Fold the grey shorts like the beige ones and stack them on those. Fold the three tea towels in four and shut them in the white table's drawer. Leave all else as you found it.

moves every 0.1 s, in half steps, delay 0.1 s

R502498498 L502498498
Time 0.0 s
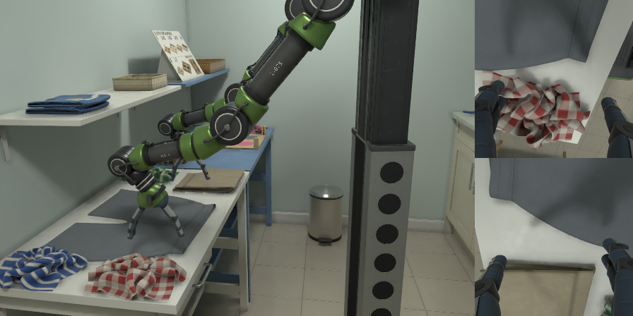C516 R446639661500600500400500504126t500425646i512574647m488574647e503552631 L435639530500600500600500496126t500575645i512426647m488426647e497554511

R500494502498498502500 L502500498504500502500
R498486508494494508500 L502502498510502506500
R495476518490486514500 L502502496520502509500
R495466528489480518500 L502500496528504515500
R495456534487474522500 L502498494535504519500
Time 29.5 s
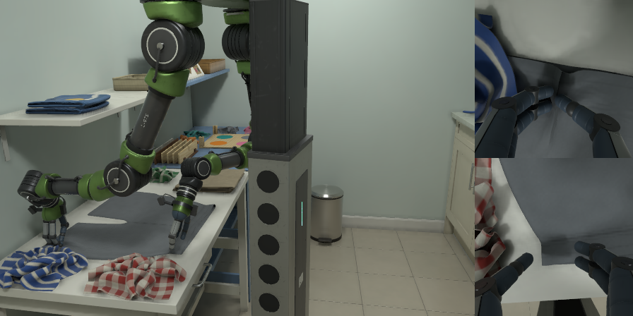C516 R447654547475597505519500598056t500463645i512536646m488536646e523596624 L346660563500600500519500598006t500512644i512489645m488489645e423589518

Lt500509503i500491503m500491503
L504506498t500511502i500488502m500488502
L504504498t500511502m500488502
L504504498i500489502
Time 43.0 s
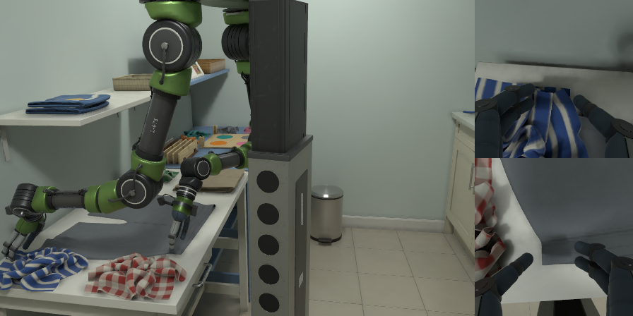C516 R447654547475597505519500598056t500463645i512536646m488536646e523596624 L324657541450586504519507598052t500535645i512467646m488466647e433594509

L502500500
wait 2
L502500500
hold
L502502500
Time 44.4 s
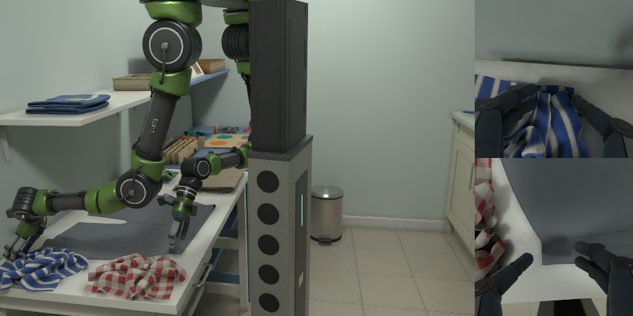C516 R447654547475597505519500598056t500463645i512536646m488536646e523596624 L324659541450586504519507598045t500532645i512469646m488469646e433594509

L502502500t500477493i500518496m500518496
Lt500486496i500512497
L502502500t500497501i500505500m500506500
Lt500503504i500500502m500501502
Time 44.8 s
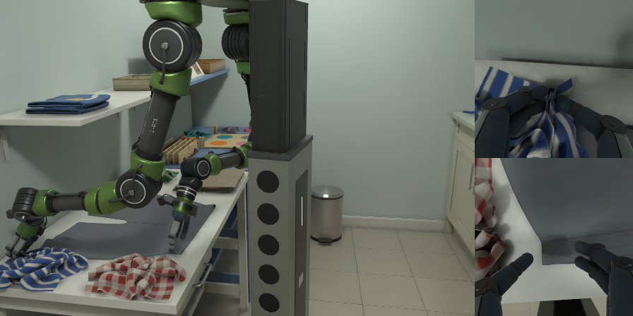C516 R447654547475597505519500598056t500463645i512536646m488536646e523596624 L324660541450586504519507598007t500510639i512486643m488486643e433594509

L502502500t500505503i500498502m500499502
Lt500504502i500498502m500499502
Lt500503502m500498502
Li500499501
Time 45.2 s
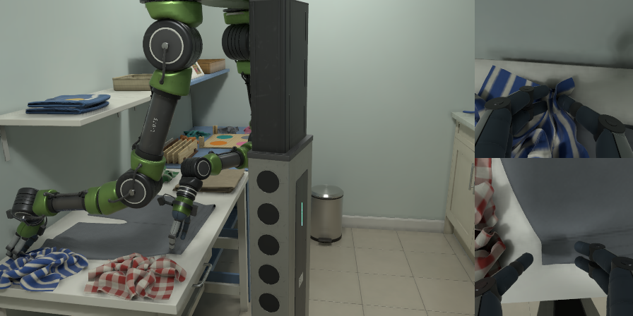C516 R447654547475597505519500598056t500463645i512536646m488536646e523596624 L324659541449586504519507598013t500515643i512484645m488486644e433594509

Lt500504501i500497500m500495502
Lt500507501i500494501m500491502
Lt500508501i500493501m500490502
L502502500m500490503
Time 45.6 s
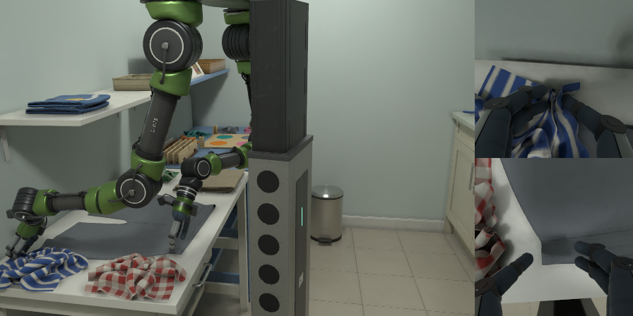C516 R447654547475597505519500598056t500463645i512536646m488536646e523596624 L324659541449586504519507598021t500521645i512480646m488484644e433594509

Lm500490503
Lt500495499i500504499m500498501
Lt500485495i500512496m500508498
Lt500476490i500519493m500516495
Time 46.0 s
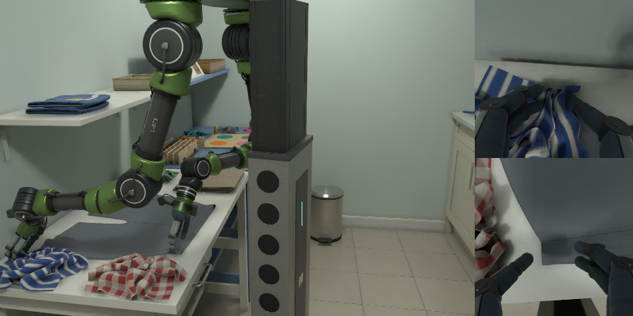C516 R447654547475597505519500598056t500463645i512536646m488536646e523596624 L324659541449586504519507598025t500522645i512479646m488480645e433594509

Lt500477489i500519493m500518494
L502502500t500485493i500514495m500515495
L502502500i500509498m500512497
Lt500490497
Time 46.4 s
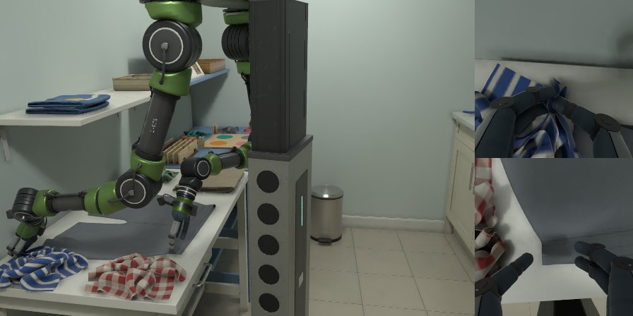C516 R447654547475597505519500598056t500463645i512536646m488536646e523596624 L324660541449586504519507598000t500505638i512494642m488491643e433594509

Lt500489496i500509497m500512496
Lt500488495i500510496m500513495
Lt500487494m500514495
hold
Li500511495m500515494
Lt500487493
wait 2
L504492498502500502500i500511495
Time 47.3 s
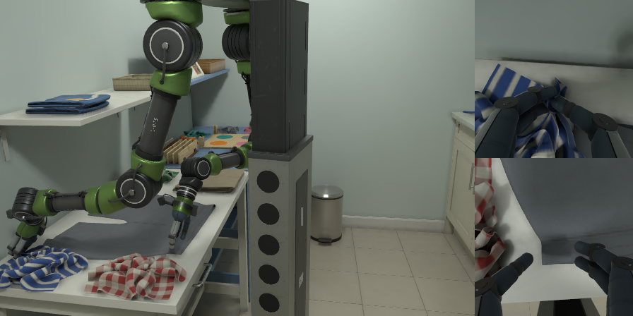C516 R447654547475597505519500598056t500463645i512536646m488536646e523596624 L324659541449586504519507598000t500504640i512495643m488491644e433594509

L508480496506500504500
L510460492510498508500m500516494
L514444488512498512500t500486493
L521438479512500514500i500511494
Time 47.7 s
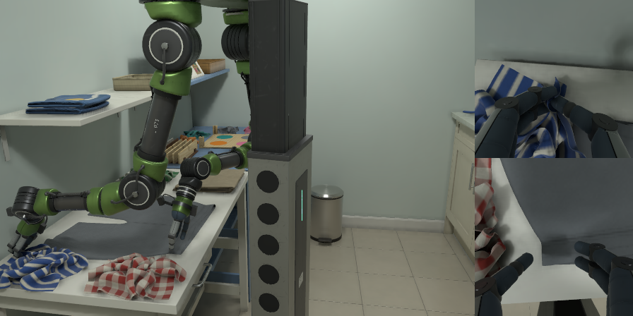C516 R447654547475597505519500598056t500463645i512536646m488536646e523596624 L325654540447584507518503598000t500505641i512495643m488491645e437595508

L531444473510500512500i500512494m500516493
L537450467506500512500t500485492
L539454463504500510500
L541456461502500510500
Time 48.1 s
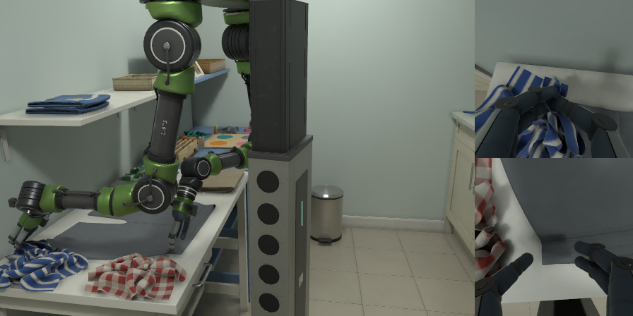C516 R447654547475597505519500598056t500463645i512536646m488536646e523596624 L330645535441580511518500598000t500505641i512495643m488491645e446597506

L541458459500500510500
L545468459500500508500
L551476460
L557488462
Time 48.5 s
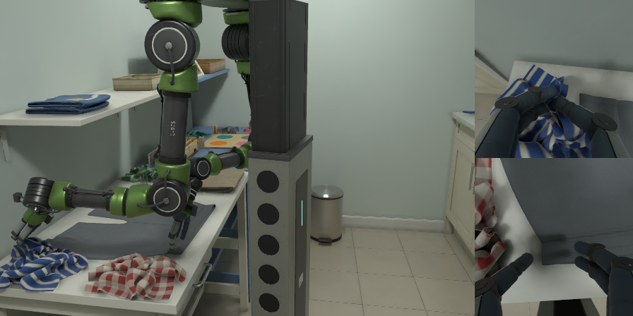C516 R447654547475597505519500598056t500463645i512536646m488536646e523596624 L338640528437577512518500598000t500504641i512495643m488491645e456598505

L559496464
L561502464
L561504466
L553504470
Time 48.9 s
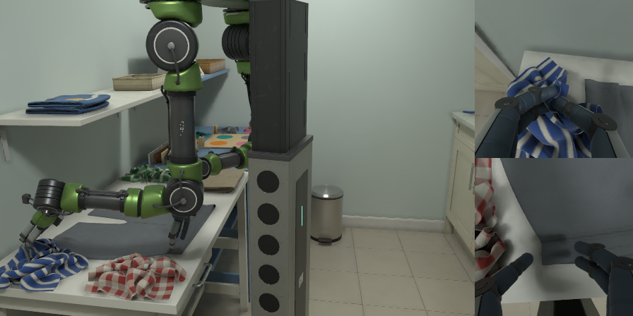C516 R447654547475597505519500598056t500463645i512536646m488536646e523596624 L348639522437577512518500598000t500504641i512495643m488491645e465599505

L541502477
L526500487
hold
hold
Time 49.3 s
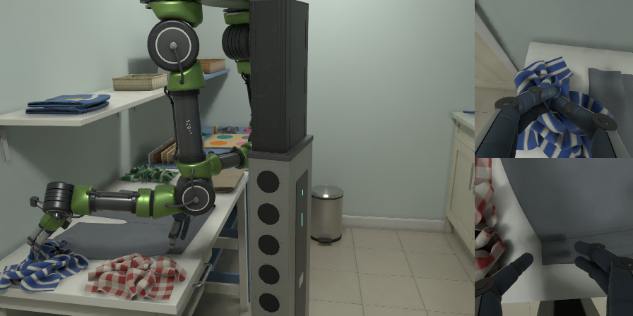C516 R447654547475597505519500598056t500463645i512536646m488536646e523596624 L353640519437577512518500598000t500504641i512495643m488491645e470598506

hold
hold
L500496490
L497494480500500498500
L495490464500500496500
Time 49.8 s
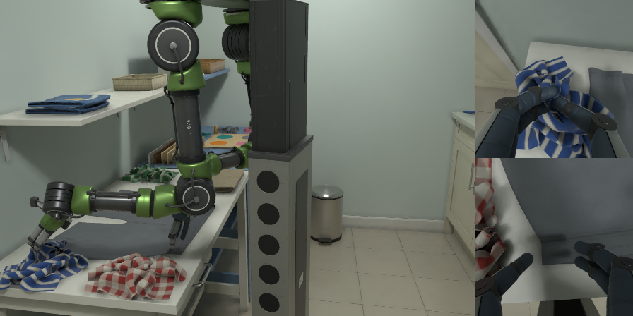C516 R447654547475597505519500598056t500463645i512536646m488536646e523596624 L353639517437577512518500598000t500504641i512495643m488491645e470598506

L493492454500500494500
L493506454498500492500
L495524462498500490500
L499530472498500490500
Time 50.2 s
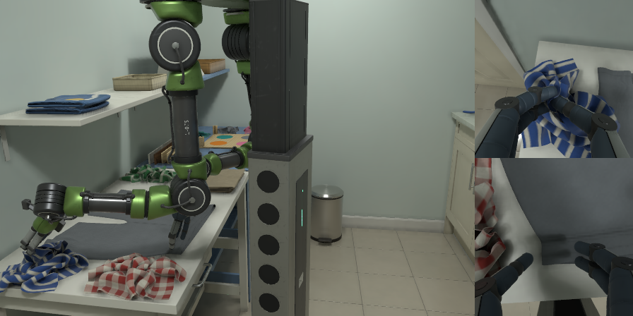C516 R447654547475597505519500598056t500463645i512536646m488536646e523596624 L351640510441580511518500598000t500504641i512495643m488491645e465599506

L499528482498500492500
L502518490
hold
L502500498
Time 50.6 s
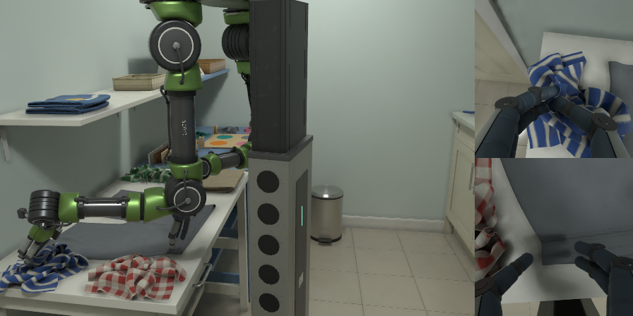C516 R447654547475597505519500598056t500463645i512536646m488536646e523596624 L351644508444582511519500598000t500504641i512495643m488491645e463599505

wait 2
Lt500488494i500509496m500513494
Lt500503500i500496500m500500498
Lt500521504i500482502m500484501
Lt500526505i500475503m500479502
Lt500524504i500477503m500479502
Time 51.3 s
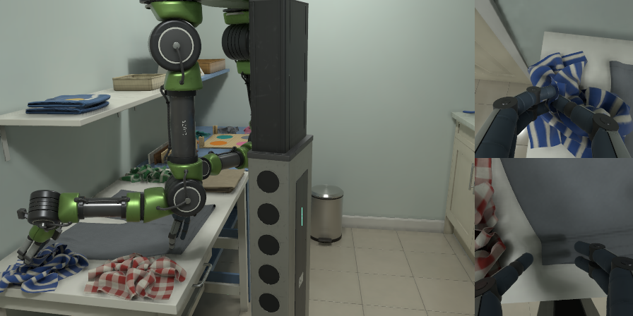C516 R447654547475597505519500598056t500463645i512536646m488536646e523596624 L351644508444582510518500598012t500515643i512486645m488485645e463599505

Lt500512501i500487501m500489501
Li500495500
hold
hold
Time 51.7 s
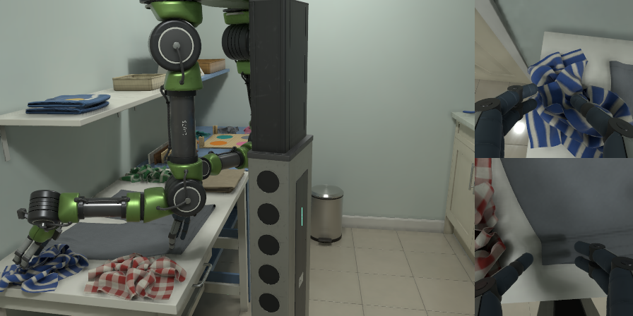C516 R447654547475597505519500598056t500463645i512536646m488536646e523596624 L351644508444582510518500598045t500532645i512469646m488470647e463599505

hold
L502496502t500501500i500499500m500499500
L500486506500500502500t500505500i500495500m500494500
L498472512502500506500
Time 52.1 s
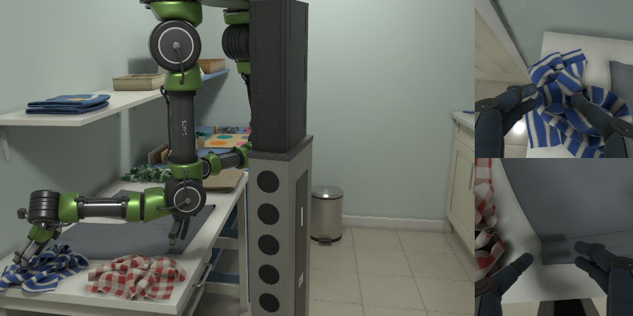C516 R447654547475597505519500598056t500463645i512536646m488536646e523596624 L351644508444582510518500598048t500533645i512468646m488468647e463599505

L497456522502500508500
L495450532502500508500i500498500m500498500
L491462550500502504500
L490482566500502498500
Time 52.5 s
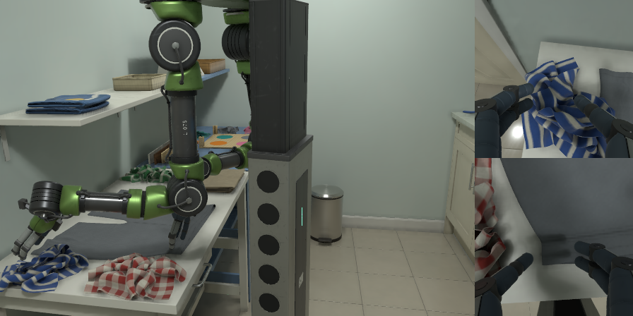C516 R447654547475597505519500598056t500463645i512536646m488536646e523596624 L350637513440580511518500598055t500537645i512465646m488464647e464599505

L488498578500500494500
L486504582498500492500
L487504584498500492500
L486504582498500492500
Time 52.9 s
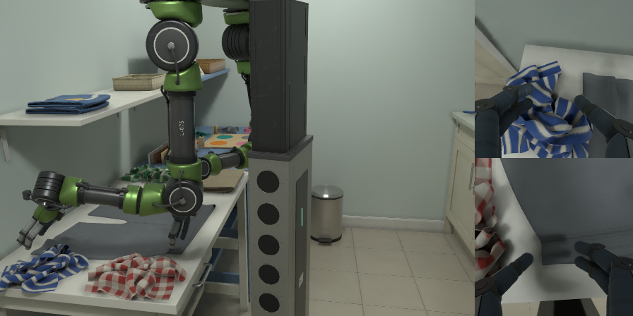C516 R447654547475597505519500598056t500463645i512536646m488536646e523596624 L347637526444582510519500598055t500537645i512465646m488464647e461599505

L486508582500500490500
L486512578500500486500
L484524575497502476500
L484534569495502470500
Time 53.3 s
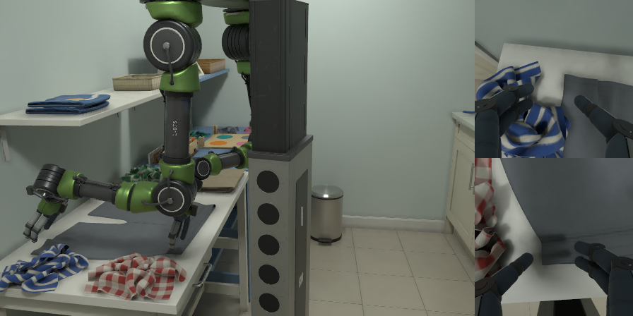C516 R447654547475597505519500598056t500463645i512536646m488536646e523596624 L345639540451587509518500598055t500537645i512465646m488464647e454598506

L486536556493500468500
L489530542495500474500
L493516526498500484500
hold
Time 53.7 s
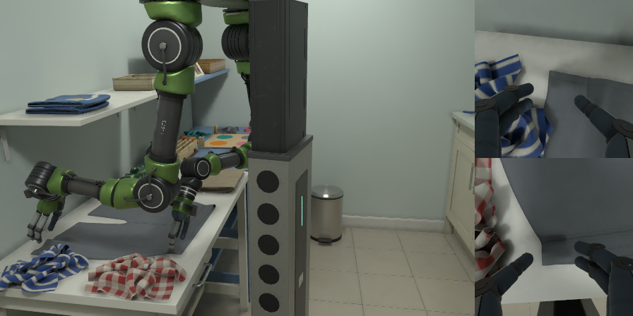C516 R447654547475597505519500598056t500463645i512536646m488536646e523596624 L342645548465594506519500598055t500537645i512465646m488464647e443597509

hold
hold
hold
hold
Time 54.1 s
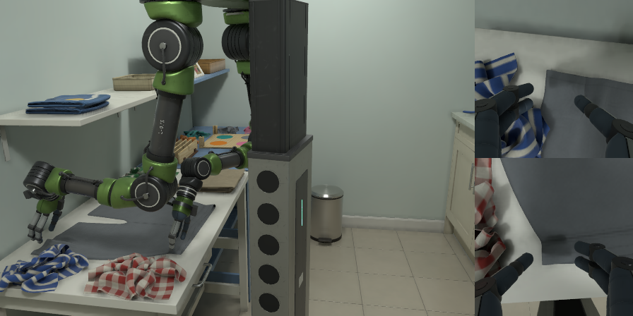C516 R447654547475597505519500598056t500463645i512536646m488536646e523596624 L343645549466594507519500598055t500537645i512465646m488464647e443596509

R502502500500500498500 L498508502498500494500
R504502502500500494500 L494518504496500486500
R504506502500500490500 L486530508493500476500
R504508502502500488500 L482540511491500470500
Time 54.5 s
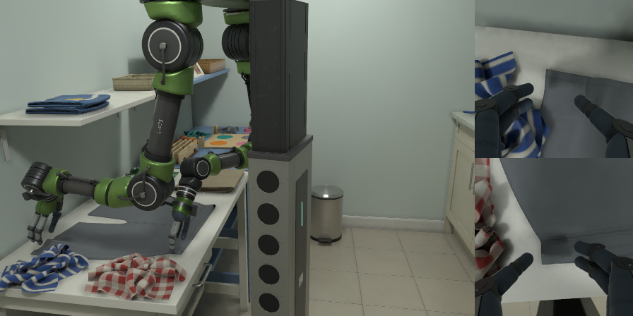C516 R448654547478597505519499598056t500463645i512536646m488536646e523596624 L342648549472596505519501598055t500537645i512465646m488464647e438595511

R504514502502500488500 L484546510491500472500
R504520502 L490548506493500480500
R506522502 L496542504
R506518500 L500532500
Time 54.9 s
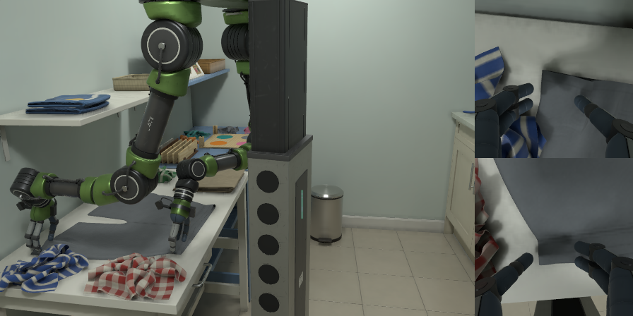C516 R448657547483598506518498598056t500463645i512536646m488536646e522596622 L339656550486599501519502598055t500537645i512465646m488464647e428592513

R504510500 L502518500
hold
R502502500
hold
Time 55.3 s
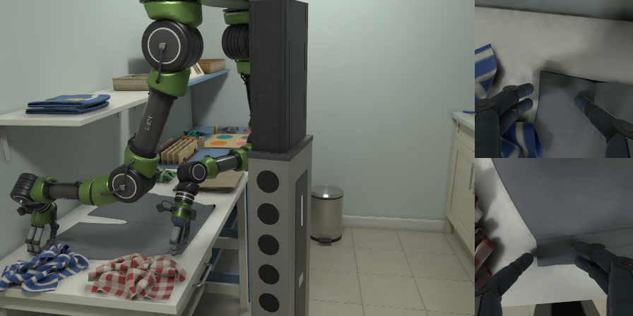C516 R448659547483598506518498598056t500463645i512536646m488536646e522596622 L339659550486599501519502598055t500537645i512465646m488464647e427592513

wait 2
R502500500 L502500500
R502504500 L502502500
R502506500 L502504500
R502508500 L502504500
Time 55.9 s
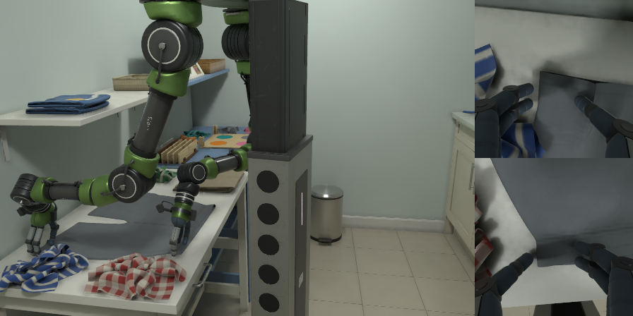C516 R448659547483598506518498598056t500463645i512536646m488536646e522596622 L339659550486599501519502598055t500537645i512465646m488464647e427592513

R502506500 L502504500
R502508500 L502504500
Rt500505500i500495500m500495500 Lt500495500i500505500m500505500
R502506500 L502502500
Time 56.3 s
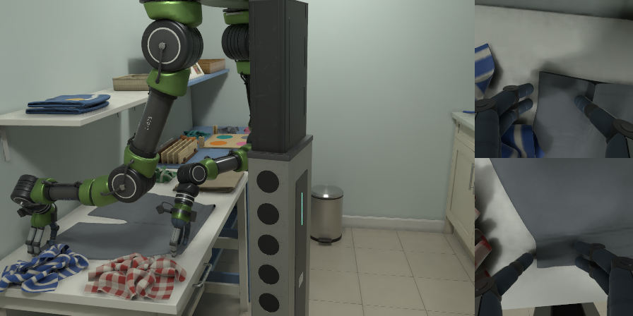C516 R448660547483598506518497598055t500464646i512535646m488536646e522596622 L339660551485599501519502598054t500536645i512465646m488465647e427591513

R502504500t500505500 Lm500505500
Rm500496501 Lt500493499i500505499m500505499
Lt500485497i500511498m500511498
Rm500501501 L502504498t500481495i500514497m500514497
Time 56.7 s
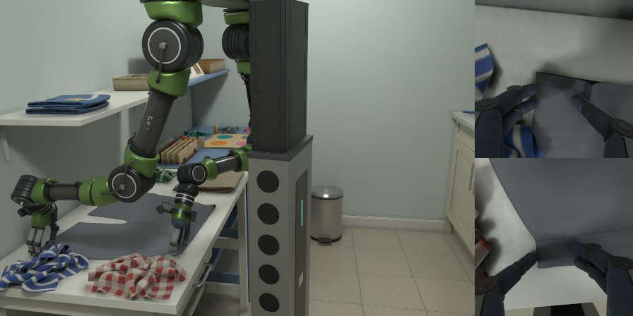C516 R448660547483598506518497598048t500468646i512531646m488535646e522596622 L339660551486599501519502598038t500528644i512473646m488472646e427591513

Rt500509498i500493499m500494500 Lt500504501i500497501m500498501
Rt500517495i500487497m500487498 Lt500512503m500492502
Rt500519495i500486497m500484498 Lt500513503m500488503
Rt500510498i500491499m500488499 Lt500509502m500490502
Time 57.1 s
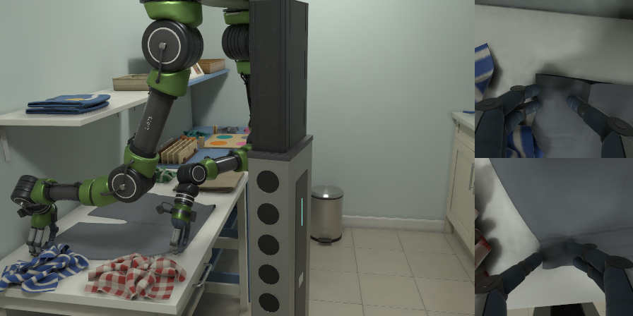C516 R448660547483598506518497598025t500482642i512521644m488529645e522596622 L339660551485599501519502598040t500529645i512471646m488472646e427591513

Rt500502501i500497501 Lm500492501
Rt500498502 Lt500505501
Rt500497502i500501501m500496501 Lt500496500i500505500m500504500
Rt500495502i500503501m500498501 Lm500505500
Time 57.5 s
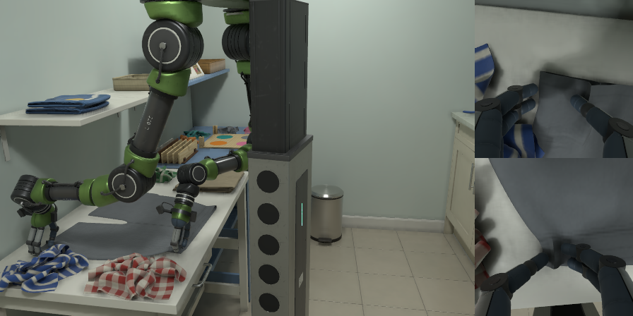C516 R448660547483598506518497598021t500484643i512518645m488525645e522596622 L339660551485599501519502598045t500531645i512471647m488468647e427591513

Rt500492502i500506501m500499501 Lt500495500
Rt500492502i500506501m500499501 Lm500505500
Rt500493501i500505501 Lt500499500m500501500
Rt500497501 Lt500494499i500505499m500506499
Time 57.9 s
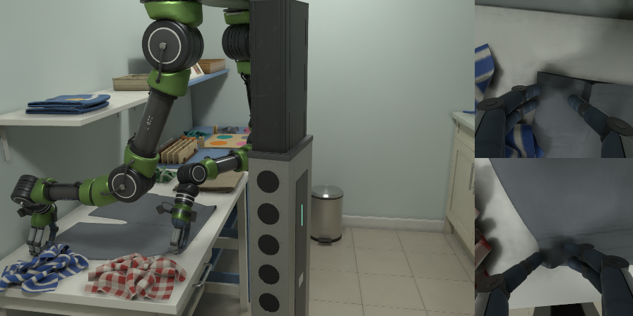C516 R448660547483598506518497598032t500475645i512523646m488526646e522596622 L339660551485599501519502598037t500527645i512475647m488471647e427591513

Rt500499500m500499501 Lt500487496i500510497m500510497
Rm500499502 Lt500483494i500514496m500515496
Rt500506500i500495500m500497501 L502504500t500479492i500517495m500518495
Rt500505500m500496501 Lt500482493i500515495m500516496
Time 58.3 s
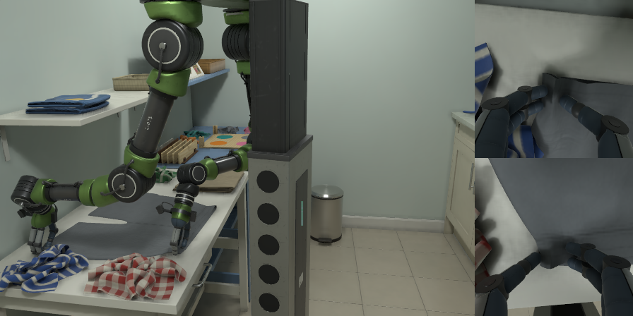C516 R448660547483598506518497598033t500475646i512524647m488526646e522596622 L339661551486599501519502598007t500511640i512488643m488484643e427591513

Rt500505500 L500500500i500512497m500512497
R502504500498500500500t500505498i500496499m500495499 L500502500t500495500i500507499m500506500
Rt500515494i500489496m500487497 Lt500501502i500503500m500501501
Rt500522490i500483494m500480494 L502504498t500505504i500499502m500497502
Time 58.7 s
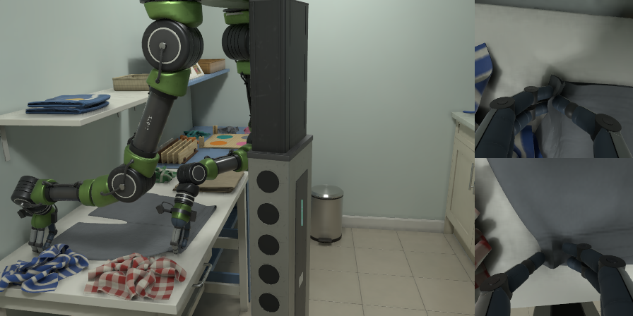C516 R448660547484598506518497598020t500483644i512517645m488523646e522596622 L339661551485599501519502598000t500507640i512491644m488489643e427591513

Rt500517492i500487495m500483495 Lt500506504i500498502m500496502
Rt500507498i500494499m500490498
R500502498t500499502i500498500m500499501 Lt500504502
Rt500497503i500500501m500501501 Lm500496502
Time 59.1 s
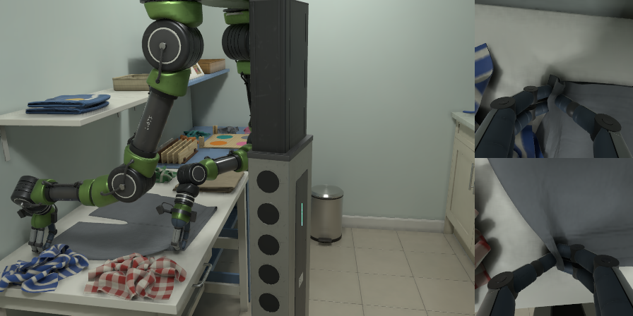C516 R448660547483598505518498598000t500494640i512510644m488511643e522596622 L339661551485599501519502598004t500510642i512489646m488489644e427591513

R502504498t500496503i500501501m500502501 Lt500504502
R502506500t500496503i500502502m500503502 Li500499500m500495502
Rt500496502 L502504500t500505502
Ri500502501m500503502
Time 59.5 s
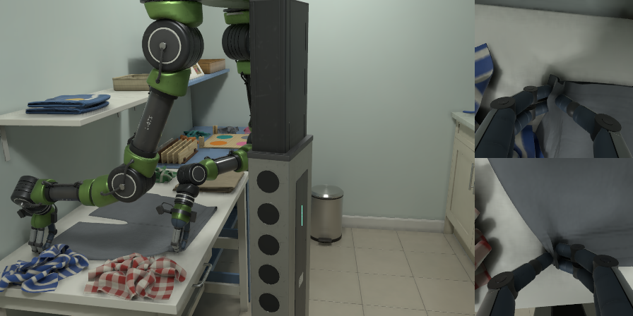C516 R448660547483598505518498598006t500488644i512511645m488512644e522596622 L339661551485599501519502598006t500511643i512488646m488488644e427591513

Rt500502500i500499500m500501502 Lt500501501i500502500m500498502
Rt500507497i500495498m500497500 Lt500496499i500506498m500502500
R502504500t500510495i500493497m500495499 Lt500490496i500510496m500507498
Rt500508497i500494498 Lt500490496m500508498
Rt500512494i500490496m500491497 Lt500485492i500513494m500512495
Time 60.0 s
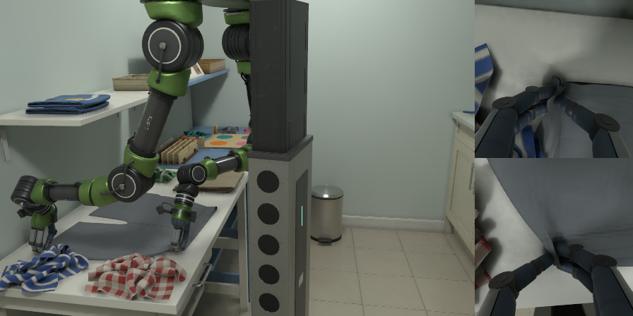C516 R448660547484598505518498598000t500493642i512509644m488511644e522596622 L339661551485599501519502598000t500508642i512492645m488490644e427591513

Rt500516492i500486494m500486495 Lt500483491i500515493m500513495
Rt500516491i500485494 Li500516493m500513495
Rt500516491m500487495
Rm500487495
Ri500485493
Lt500484491
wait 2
R502500502 L504494504502500504500
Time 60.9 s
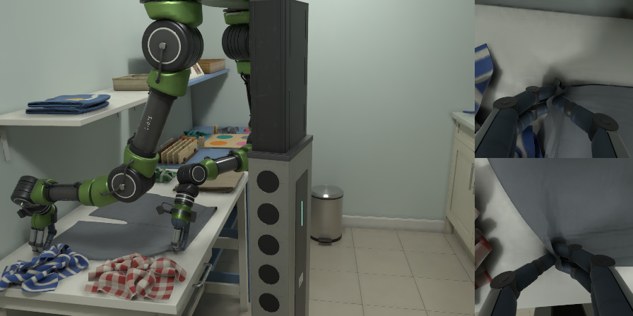C516 R448660547483598505518498598000t500495641i512508644m488509644e522596622 L339661550485599500519502598000t500506641i512492645m488492644e427591513

R502492504498500502500 L506482508504500512500
R504480506496500506500 L510464514507500522500m500513494
R504470506494500508500 L513448518507500528500t500486493i500514494m500511495
R506464506494500508500t500517491m500487494 L515440522509500532500t500491496i500509496m500506497
